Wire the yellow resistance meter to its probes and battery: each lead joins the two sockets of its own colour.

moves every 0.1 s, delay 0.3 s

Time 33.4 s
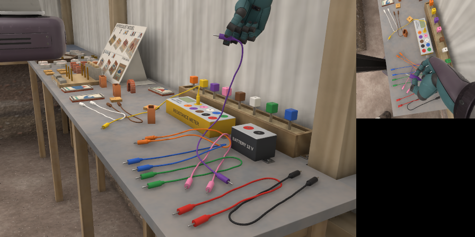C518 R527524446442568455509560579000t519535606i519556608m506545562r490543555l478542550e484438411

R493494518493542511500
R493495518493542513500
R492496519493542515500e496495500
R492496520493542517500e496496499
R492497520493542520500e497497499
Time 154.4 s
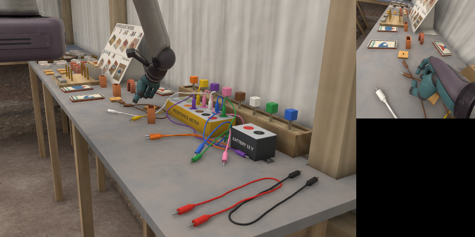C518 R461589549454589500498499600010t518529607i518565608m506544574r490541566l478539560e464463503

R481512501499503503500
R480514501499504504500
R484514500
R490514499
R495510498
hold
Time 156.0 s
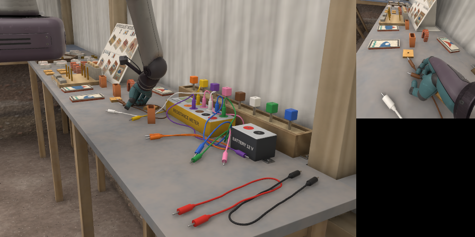C518 R454595551450587502502499600009t518530607i518564607m506543574r490540566l478539560e464468505

Rt500502500i500499502
Rt500505500i501496501
Ri501495501
Ri500501500
Rt500502500
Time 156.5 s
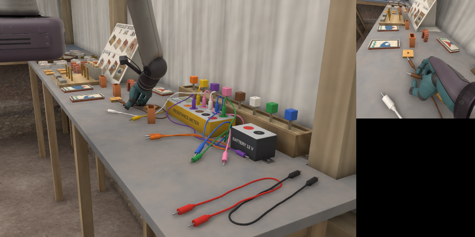C518 R454595551450587502502499600008t518530607i518563608m506544574r490540566l478539560e464468505

hold
Rt500498500i499500501
Rt500503497i500494499m500500498r500500498l500501498
Rt501511493i502487495m500500497r500500497l501500497
Rt502518488i503481490m500500497r500500497l501500497
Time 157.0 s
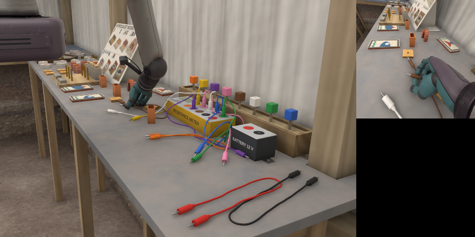C518 R454595550450587502502499600003t518535607i518563607m506544574r490541566l478539560e464468505

Rt502517490i503483491m500500497r500500497l501501497
R499496497m500500497r500500497l501501497
R499489498499500499500m500500497r500500497
R500480498499500496500t503517490i503483491m500500497r500500497l500500498
R500473499500500492500t503517489m500500497l500500498
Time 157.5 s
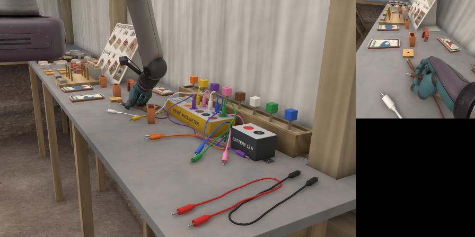C518 R454596550450587501502500600000t518538604i520559605m506544569r490541562l479540555e464468505

R500476498500500492500m500500497r500501497l500500498
R499485498
Rm500501498l500501499
Rm500501498r499501498l500501499
hold
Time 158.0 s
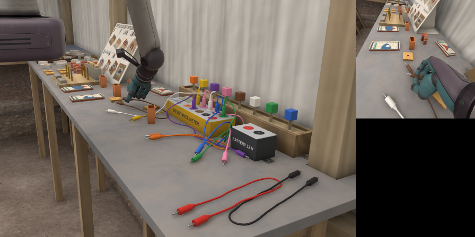C518 R454588550456590501502500600000t518538605i518558606m506544565r490541558l479540553e461458504

hold
R502487497500497494500
R506474494501493488500
R514457490502488480500
R522446485502485475500
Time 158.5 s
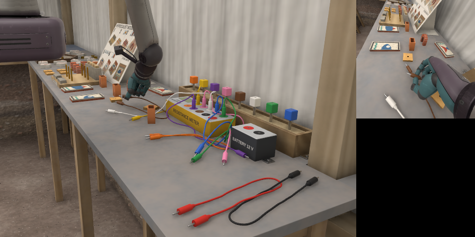C518 R455586550460592500501500600000t518538605i518558606m506545563r490542556l478541551e460457504

R531440482504483471500
R538439479505482470500
R543441476507481470500
R546445473508481470500
R548453469510481470500
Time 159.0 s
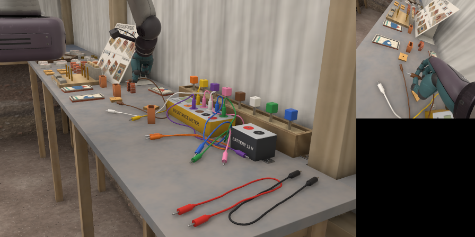C518 R465567545492600500481499598000t518538605i518558606m506545563r490542556l478541551e450435496

R548463465512481470500
R549475460514481470500
R549484457516481471500
R550492454518481472500
R549497452519481473500
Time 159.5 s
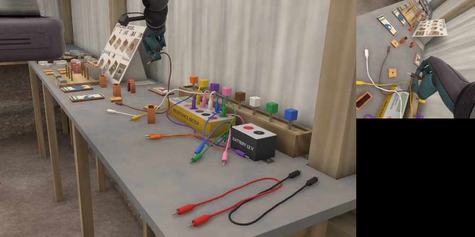C518 R489547531535591521452498588000t518539605i518558606m506545563r490542556l478541551e448422483

R548504450521480474500
R546512449522480475500
R542526449523480477500
R536539451523481480500
R526552459520484484500
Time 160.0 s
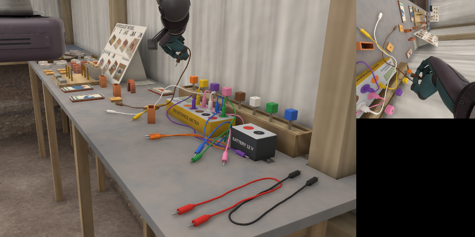C518 R508546515552567553431497572000t518539605i518558606m506545563r490542556l478541551e467430476

R517558470517488487500
R508555483512493491500
R502545492508497494500
R499528497
R499514499
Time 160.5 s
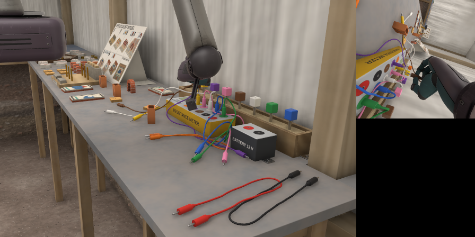C518 R519567501550535579416497555000t518539605i518558606m506545563r490542556l478541551e493462466

hold
hold
hold
hold
hold
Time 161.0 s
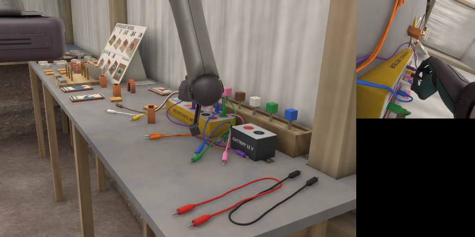C518 R519573501550533580416497554000t518539605i518558606m506545563r490542556l478541551e496470464

hold
hold
R499503500501500499500
R499507500
R499510500
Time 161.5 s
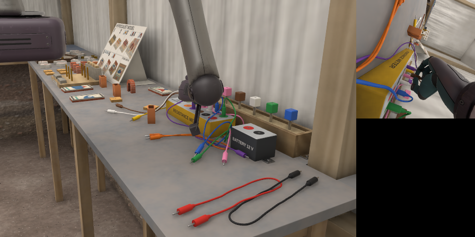C518 R519572501550533580416497554000t518539605i518558606m506545563r490542556l478541551e496470464

R499511499
R499508499
hold
hold
hold
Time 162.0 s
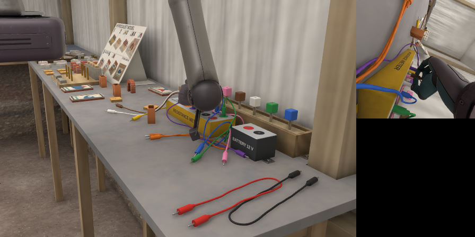C518 R519576501551532580416497554000t518539605i518559606m506545563r490542556l478541551e496474464

hold
R500506499t503519487i504481488r500501500l500501500
R500510498i504480487
R501514497
R501514496
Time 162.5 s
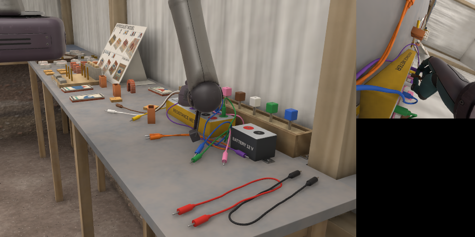C518 R519577501551532580416497554000t517539605i518559606m506545563r490542556l478542551e496474464

R502515496
R502513496
R501512496499501499500
hold
R499505498
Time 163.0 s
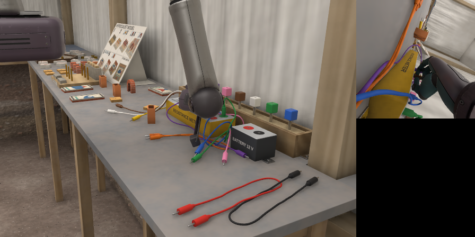C518 R520579501550531581416496554000t514540604i519559607m506545563r490543556l478542551e497478463

R498500500
R497499500
hold
hold
hold
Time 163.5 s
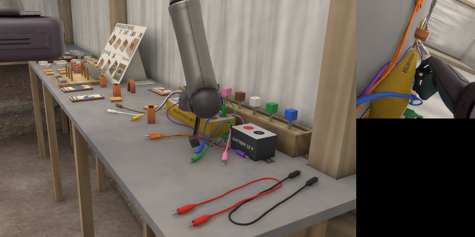C518 R519579501551532580417497555000t515539604i519559607m506545563r490543556l478542551e497477464

Rt504515491i502484491
R497500497t502505497i501494497
R493495490499500500500t500499500i500501500
R488487482496500502500t499497500i499503500
R484470474490500505500t500496500i499505500e490460507
R484455469483500510500t500495501i499503500m500500502r500499501l500499501e480440515
R488452460480500516500t502495501i499502500m500499506r500499504l500500503e477436512
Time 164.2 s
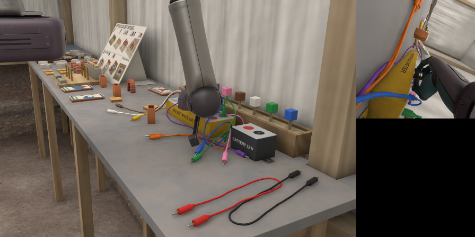C518 R518578499551533579416498555000t515537605i519560607m506545563r490543556l478542551e497475463

R493457449478501521500t502496501i499501500m500498507l500499504
R498469438478502524500t502497501m500499507r500499507l501498506
R501480430477502525500m500500505l501498503
R502491427477501525500r500499504l500500502
R503500426477500524500r500500502l500500502
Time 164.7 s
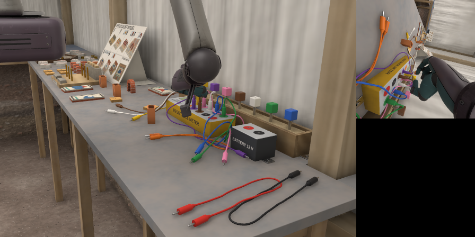C518 R513564484543559568417496556007t516531606i518564607m506543569r490541560l478541555e489453466

R503515430479500522500m500500501
R502530437481499519500r500500501
R501546452485499515500
R500555467489499511500
R499552481492499508500
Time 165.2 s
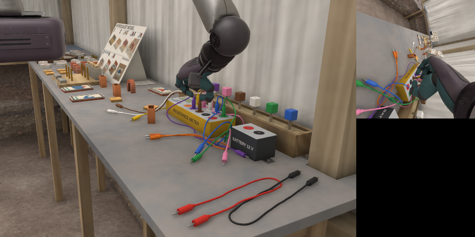C518 R514564454519588544421487560009t517530606i518564607m506543573r490541566l478540559e493457461

R498543489494500505500
R498527495
hold
hold
R499500500500500500500
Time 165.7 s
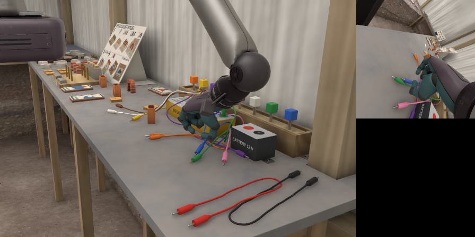C518 R514584442505595532422484561009t517530606i518564607m506543574r490540566l478540559e499475458

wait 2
R499501502498504496500
R499503504496508491500
R499504506493511488500e493486517
R499505507492512486500
R500507508491513487500
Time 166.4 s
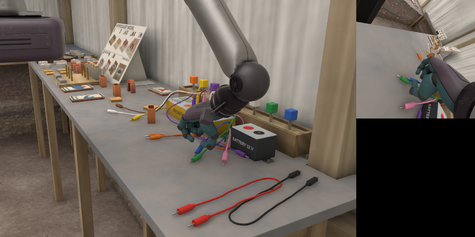C518 R514586442507595530423486563009t517530606i518564607m506543574r490540566l478540559e498474459

R501508508492512487500
R503510508494509491500
R505510506
R505508504498502498500
hold
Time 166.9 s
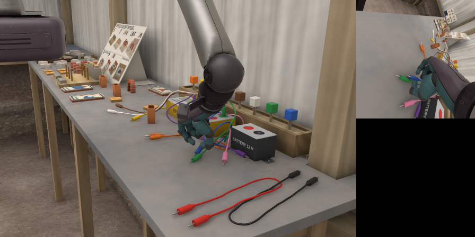C518 R515589444528594516435507575009t517530606i518564607m506543574r490540566l478540559e495469466

hold
hold
hold
Rt500505500i500496500
hold
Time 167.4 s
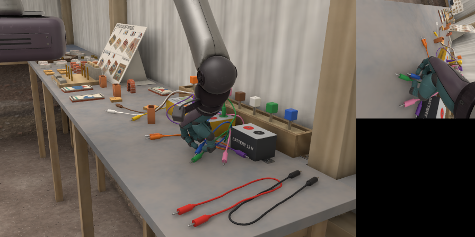C518 R517592446532594513437511577009t517530606i518564607m506543574r490540566l478540559e495470467

Ri500495500
Ri500495500
Ri500495500
Rt501497500i501495500
Rt500498500i500499500
Rt501507496i501494496m500500499r500500499l501500499
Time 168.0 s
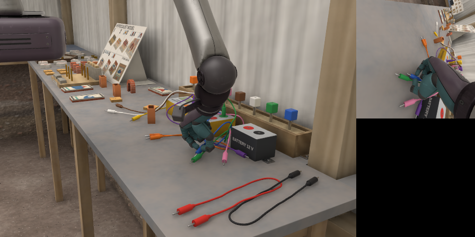C518 R517592446532594513437511577001t517535606i518558608m506543574r490540566l478540559e495470467

Rt502517491i503486490m500500497r500500497l501500498
Rt503522487i504481486l501500497
R499496500m500500497r500500497
R499489500501500499500t502522486m500500497r500500497l501500498
R499481499502500497500i504481487m500500497r500500497l501501498
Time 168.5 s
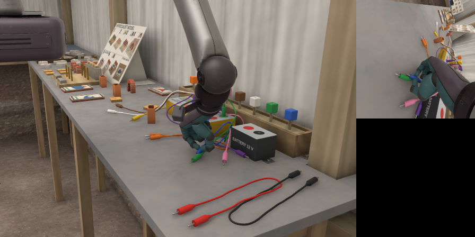C518 R517592446532594513437511577001t518534607i519556607m507543571r490540563l479540557e495470467

R499474499505499494500t502523484m500500497r500500497l500500498
R498476499505499493500m500500497r500500497l500500498
R499484499
Rm500500497r500501497l500501498
hold
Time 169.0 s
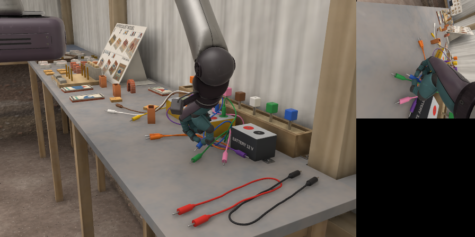C518 R517584446537591517437511577000t518534608i519555608m507543566r490540559l479540554e494464466

hold
R502486500503500498500m500501499r500501499l500501499
R506471501505500495500
R513452502508501492500
R519439503510501489500m500501499r499502499
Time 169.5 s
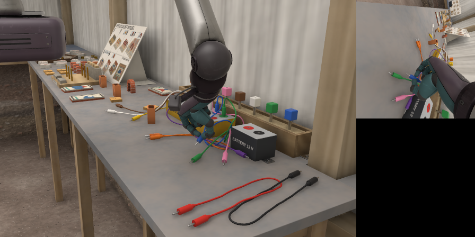C518 R517581446539590519437511577001t518534608i519555608m507544563r490541557l478541551e493462465

R524431505511501488500
R529427505512500487500
R533428507512500487500e481462488
R538431508513501486500e484468487
R548441510514501484500e492481485
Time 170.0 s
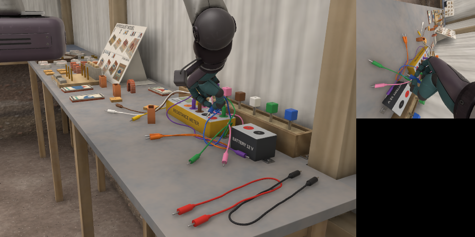C518 R527555448552579531440509579001t518534608i519555608m507545562r490543556l478542551e488445460

R558453512516502481500
R567471514518502479500
R572488515518502477500
R571510515517503478500
R566528514516503480500
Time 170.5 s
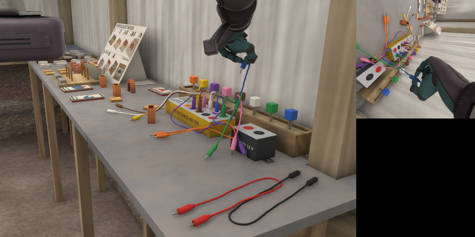C518 R550534454570556545443506582001t518534608i519555608m507545562r490543556l478542551e485438454

R551547511513503483500
R534559508511502486500t502523483i504482488
R517559504507502490500
R506550502505501493500
R500532501
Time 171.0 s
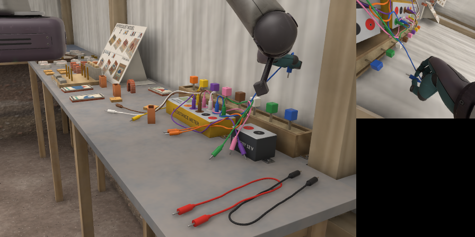C518 R574547460581528551446503584001t518534608i519555608m507545562r490543556l478542551e498460444

R498517500
hold
R499501500500500499500
hold
hold
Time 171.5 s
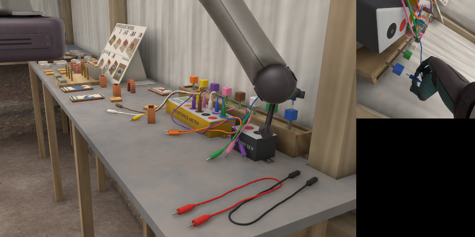C518 R575558460583522551447503585001t518534608i519556608m507545562r490543556l478542551e501473440

hold
R498503501
R498507501501500501500
R498511501
R499511501
R499508500
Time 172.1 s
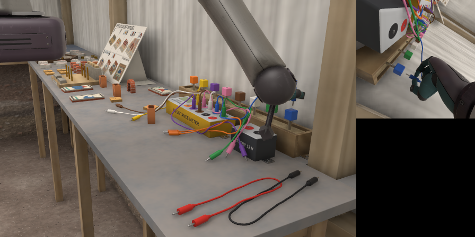C518 R575558460583522551447503585001t518534608i519556608m507545562r490543556l478542551e501474440

hold
hold
Ri504480486
hold
hold
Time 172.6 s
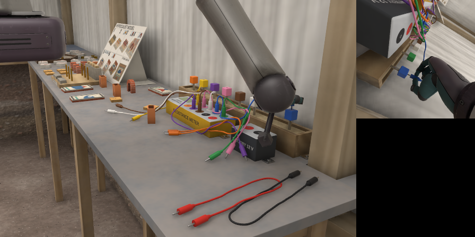C518 R575561460583522552447502585000t517536606i518556609m507545562r490543556l478542551e502477439

R499506499t503522483i505479483
R500510498i505478483
R500513497
R500513497
R500514496
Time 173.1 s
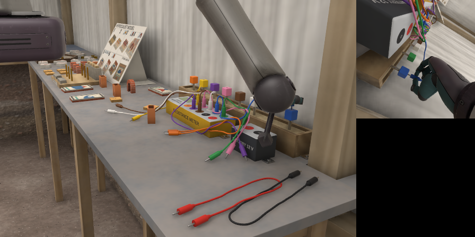C518 R575562460583522552447502585000t517536606i518556609m507545562r490543556l478542551e502478439

R500515496
R500513496
R499510497t505522485i506478482
R498506499
R497501501
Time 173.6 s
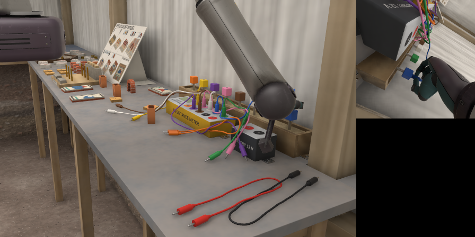C518 R575565460583521552446502584000t516537605i518556609m507545562r490543556l478542551e502481438

R497500501
hold
R497500500
hold
hold
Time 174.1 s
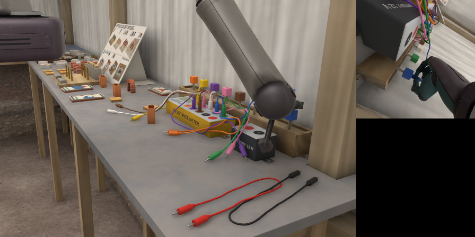C518 R575565460583522551447502585000t516536606i518556609m507545562r490543556l478542551e502480439

Rt503518489i504483487
R495500498t501506497i501493497
R488494494499500501500t500499500i500501500
R480485489498501504500t500497500i500503500
R472468485494501511500t500496499i500505499
R468453483490502519500t501494501i499509499m500499505r500498504l501498502
R463452483488505527500t501496500i499506499m500498507r500499503l500499503
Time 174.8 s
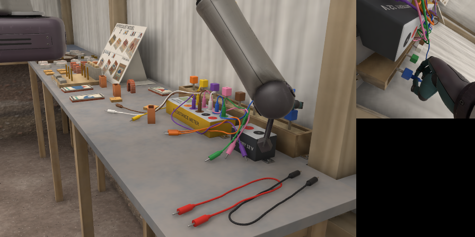C518 R574564459583523551447502585001t516534607i518556609m507545562r490543556l478542551e502477439

R458459482487508532500m500499508r500498507l501498506
R452472481487510534500m500500506r500500504l500500504
R449482479488509535500m500500505r500500504l500500502
R446491478489509536500r500500502l500500502
R445499478489508537500r500500502e488485519
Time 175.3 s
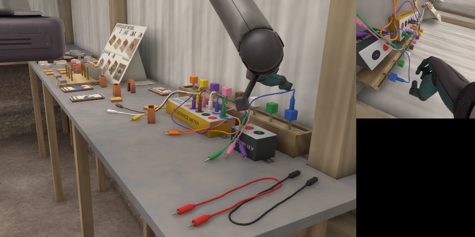C518 R559549452573554541452498588010t517529606i517565608m507543570r490541561l478540556e494451448

R445515478490506535500
R448533479492505532500r500500501l501500501
R456552482494504526500r500499501
R466563485496503520500
R475569489497502516500r500499501
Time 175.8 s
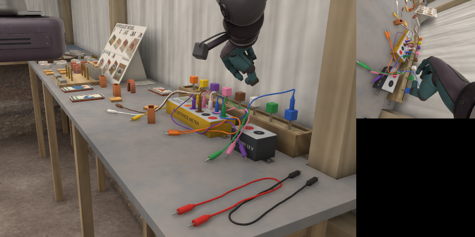C518 R536550442541588523465492593010t517529606i517565608m507543574r490541565l478540558e490445455

R481569492497501514500l500499501
R486560494498501512500
R490547496498501509500
R494529498
hold
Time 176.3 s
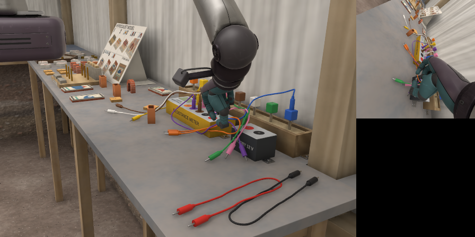C518 R522579436514598516471488595010t517529606i517565608m507543574r490540566l478539560e498465452

hold
hold
hold
R502504502496498501500
R505508505492495502500
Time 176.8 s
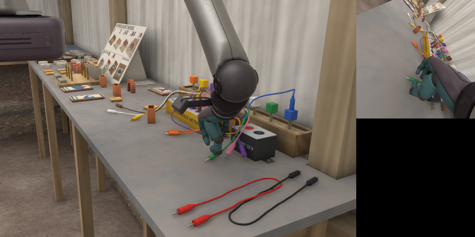C518 R521587436510598515473488595010t517529606i517565608m507543574r490540566l478539560e500471451

R507512508489494502500
R508514508490494502500
R507514506493496501500
R506514504
R504510502
hold
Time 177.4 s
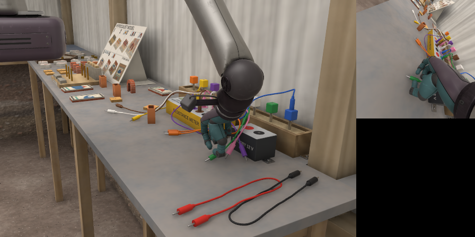C518 R523591438507600505467498594010t517529606i517565608m507543574r490540566l478539560e499475458

hold
hold
hold
Rt501505500i501495500
hold
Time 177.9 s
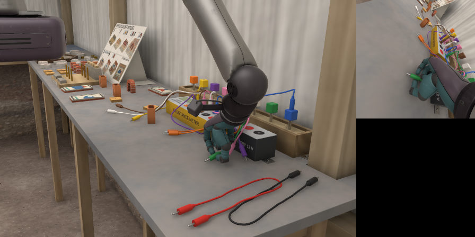C518 R525594438506600503466500594010t517529606i517565608m507543574r490540566l478539560e499477458

Rt500504500i500495500
Ri501495500
Rt500501500i501495500
Rt500499500i500499499
Rt501505497i501493496m500500499r500500499l501501499
Rt502514492i503487491m500500497r500500497l501500497
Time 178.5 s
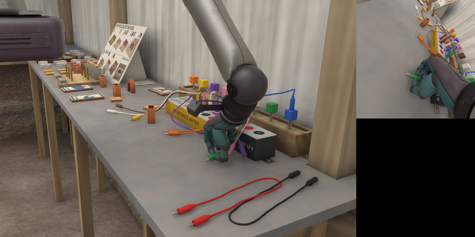C518 R525594438507600503466500594002t517534606i519558608m507543574r490540566l478539560e499477458

Rt502519488i504482487l501500497
Rt502518490i504484489m500500497r500500497l501500497
R499495499t502519489i504482489m500500497r500500497l501500497
R499488499m500500497
R499480499501500497500m500500497r500500497l500500498
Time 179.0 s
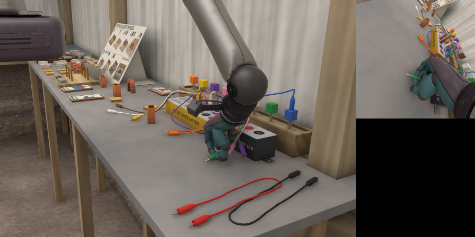C518 R525594438507600503466500594000t518535605i519556606m507543571r490540563l479539557e499477458

R499475500502500493500i504482488m500500497r500501497l500500498
R499476500502500492500
R499484500502500494500m500500497r500501498l500501498
hold
hold
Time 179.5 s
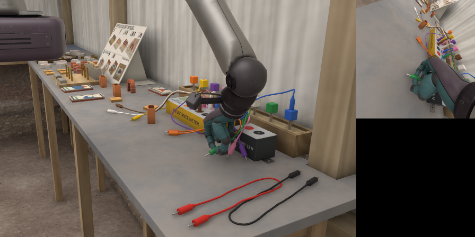C518 R525588438511599504466500594000t518536606i519555607m507543566r490540559l479539553e498470458

Rm500501499r500501499l500501499
hold
hold
R501487502501500497500m500501499r499501499l500501499
R503473504503500493500
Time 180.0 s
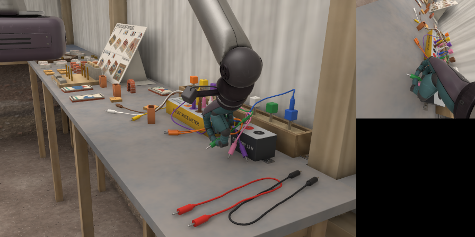C518 R525585438515599505466500594000t518536606i519555607m507544564r490541557l478541552e497468458

R508455508505500488500
R511442511506500484500e483454504
R516434514507499482500e478449505
R519430517508499481500e475449504
R522430521508499481500
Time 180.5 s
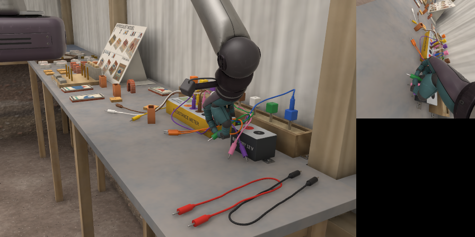C518 R527576440523597509466499594000t518536606i519555607m507545563r490542556l478542551e494458459

R525432523509500480500
R532441529510500477500
R539452535512500473500
R547469542513499470500
R552486545513500468500
